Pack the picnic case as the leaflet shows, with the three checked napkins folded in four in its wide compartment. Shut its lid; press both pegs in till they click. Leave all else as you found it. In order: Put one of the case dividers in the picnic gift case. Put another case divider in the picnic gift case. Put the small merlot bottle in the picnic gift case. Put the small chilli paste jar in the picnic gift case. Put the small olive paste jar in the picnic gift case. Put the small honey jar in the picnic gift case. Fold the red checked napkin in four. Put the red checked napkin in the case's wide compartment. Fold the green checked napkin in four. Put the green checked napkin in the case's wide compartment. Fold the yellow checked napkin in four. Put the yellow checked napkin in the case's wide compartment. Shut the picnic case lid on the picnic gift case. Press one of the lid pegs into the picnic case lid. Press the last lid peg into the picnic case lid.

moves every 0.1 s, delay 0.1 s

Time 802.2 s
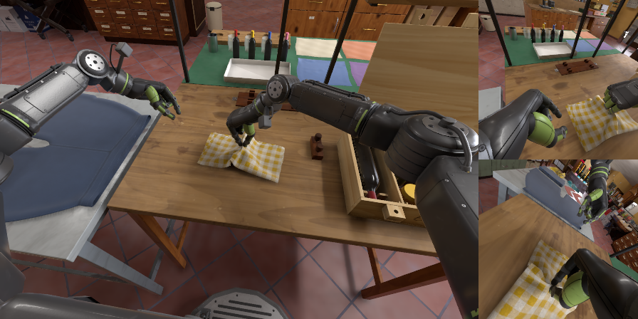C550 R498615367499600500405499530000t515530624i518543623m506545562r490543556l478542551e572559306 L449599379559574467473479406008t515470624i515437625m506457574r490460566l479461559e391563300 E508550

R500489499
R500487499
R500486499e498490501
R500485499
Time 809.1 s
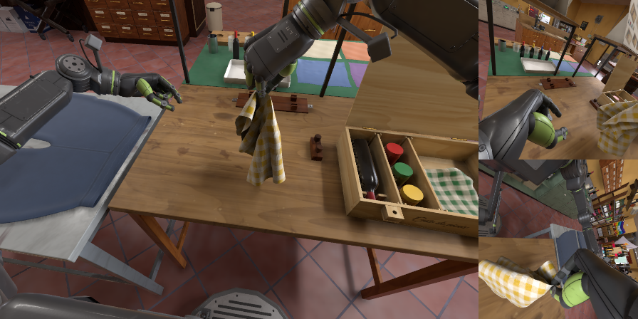C550 R508557345482590540415507447000t514530623i518543623m506545562r490543556l478542551e591537299 L454585373577554467464494407011t515472624i515435625m506456574r490460566l479461559e386566294 E508550

R505487492505490502500 L502494496501501497500
R505487493506490502500e504497497 L502494497501501497500
R505488493506490502500 L503495497501501496500
R504489493505490503500 L503495497501501497500
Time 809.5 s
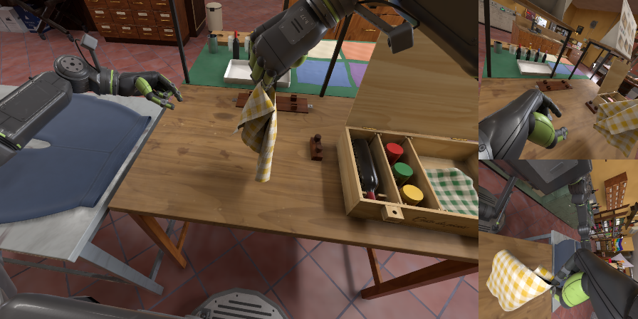C550 R509551342473585545424509436000t513530623i518543623m506545562r490543556l478542551e593536297 L455583372579551466462497407011t515472624i515435625m506456574r490460566l479461559e386567293 E508550

R504490493505491503500 L503495497501501497500
R504493495504493502500 L502496497
R502495497502495501500 L502497498500500499500
R501497498 L501498499500500499500
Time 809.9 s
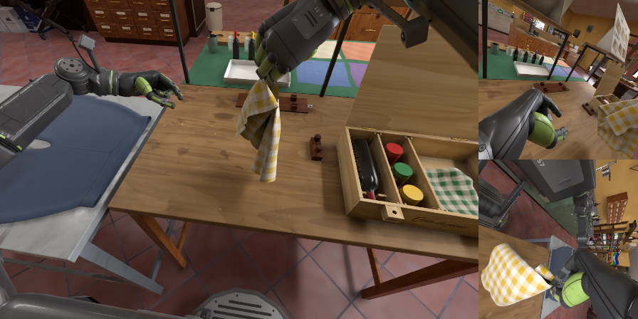C550 R510548340464581546432511427000t513531623i518543623m506545562r490543556l478542551e594537297 L455582371581548466461500408011t515472624i515435625m506456574r490460566l479461559e385568293 E508550

hold
hold
hold
hold
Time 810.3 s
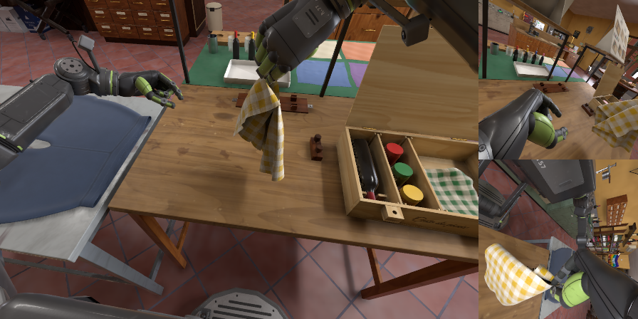C550 R510547340464581546433511427000t513531623i518543623m506545562r490543556l478542551e594537297 L455582371581547466461500408011t515472624i515435625m506456574r490460566l479461559e386568293 E508550

hold
hold
hold
hold
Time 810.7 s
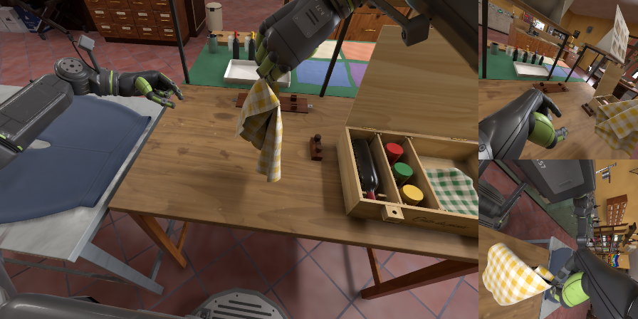C550 R510547340464581546433511427000t513531623i518543623m506545562r490543556l478542551e594537297 L455582371581547466461500408011t515472624i515435625m506456574r490460566l479461559e386568293 E508550

hold
hold
hold
hold
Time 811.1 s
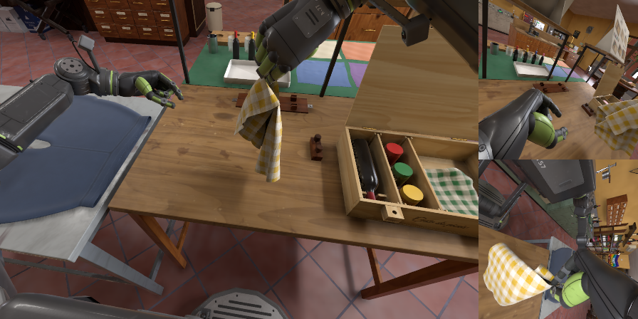C550 R510547340464581546433511427000t513531623i518543623m506545562r490543556l478542551e594537297 L455582371581547466461500408011t515472624i515435625m506456574r490460566l479461559e386568293 E508550

hold
hold
hold
hold
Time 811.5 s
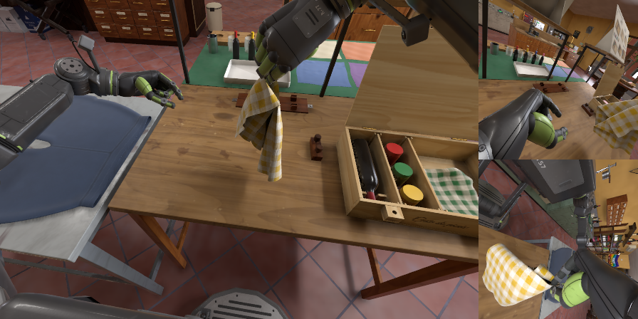C550 R510547340464581546433511427000t513531623i518543623m506545562r490543556l478542551e594537297 L455582371581547466461500408011t515472624i515435625m506456574r490460566l479461559e386568293 E508550

hold
hold
hold
hold
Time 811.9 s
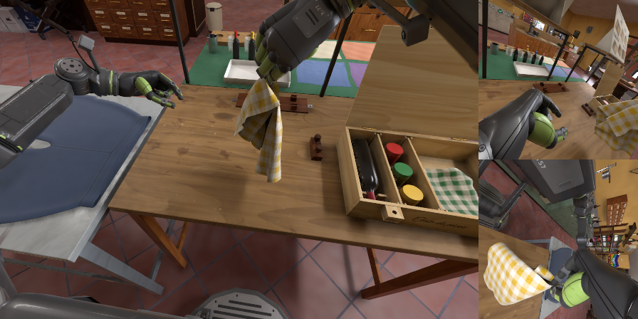C550 R510547340464581546433511427000t513531623i518543623m506545562r490543556l478542551e594537297 L455582371581547466461500408011t515472624i515435625m506456574r490460566l479461559e386568293 E508550

hold
hold
hold
hold
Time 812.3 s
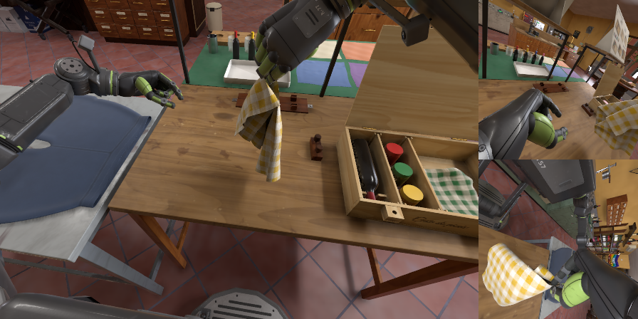C550 R510547340464581546433511427000t513531623i518543623m506545562r490543556l478542551e594537297 L455582371581547466461500408011t515472624i515435625m506456574r490460566l479461559e386568293 E508550

hold
hold
hold
hold
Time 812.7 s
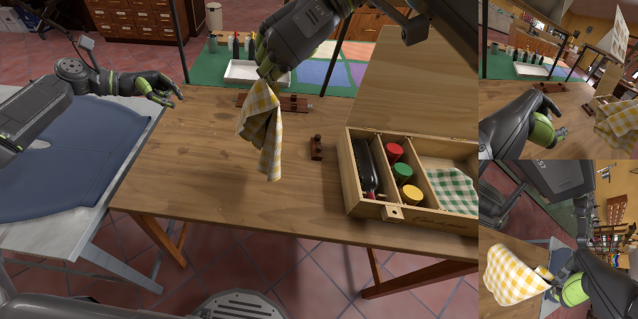C550 R510547340464581546433511427000t513531623i518543623m506545562r490543556l478542551e594537297 L455582371581547466461500408011t515472624i515435625m506456574r490460566l479461559e386568293 E508550

hold
hold
hold
hold
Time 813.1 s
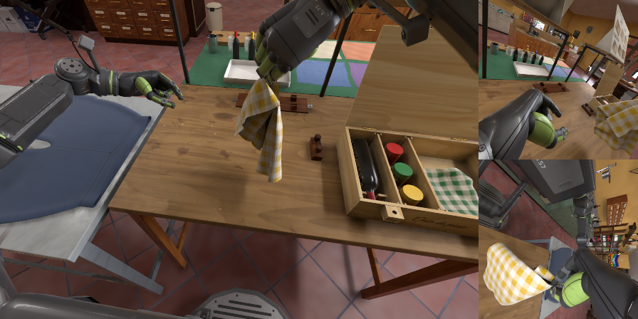C550 R510547340464581546433511427000t513531623i518543623m506545562r490543556l478542551e594537297 L455582371581547466461500408011t515472624i515435625m506456574r490460566l479461559e386568293 E508550

hold
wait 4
L501498498t500501500i500499500
R500498499501502500500 L503497498501499499500
R499496500501505500500 L505496497502499498500
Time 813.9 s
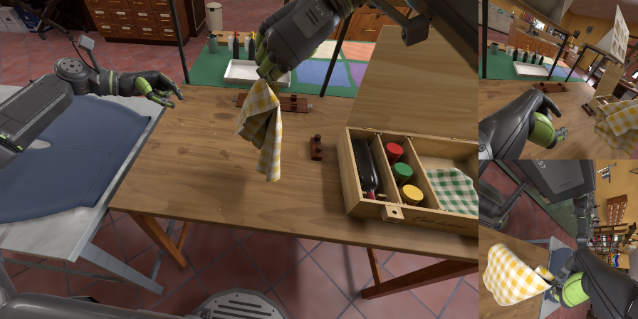C550 R510547340464581546433511427000t513531623i518543623m506545562r490543556l478542551e594537297 L456582371581547466461500408011t515472624i515435625m506456574r490460566l479461559e385568293 E508550

R498494501500509500500 L506495496503498497500
R498493501500512500500 L508493496504497496500
R497492501500512500500 L509493495505497495500
R497492502500512500500 L511492495505497495500
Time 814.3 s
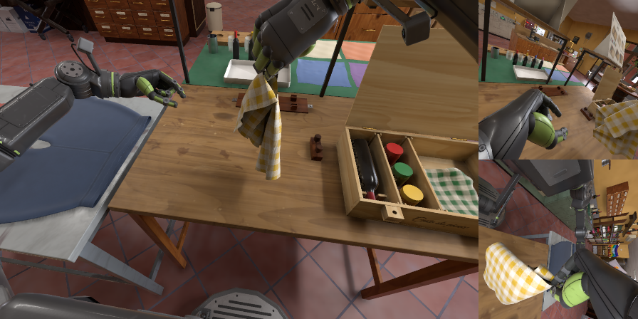C550 R509545341470581550424512436000t513531623i518543623m506545562r490543556l478542551e595535296 L458580370584545470464505407012t515472624i516434625m506456574r490460566l479461559e384569291 E508550

R497492502501513500500e501488496 L511492496505497495500
R497492502501513501500e500486496 L511492496505497495500
R497492502500512501500 L511493495505496495500
R497492502500512500500 L511493494505496494500
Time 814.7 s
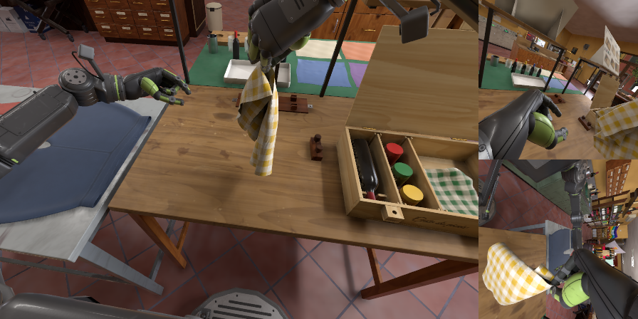C550 R508542343480581555413512451000t513531623i518543623m506545562r490543556l478542551e595530294 L463577369589540477469515406012t515472624i516434625m506456574r490460566l479461559e383571288 E508550

R496492501501512500500 L511492495505497494500
R496492502501512500500 L511492495505497495500
R497493502500513500500 L511493495505497495500
R497492502500513500500 L511493495505497495500
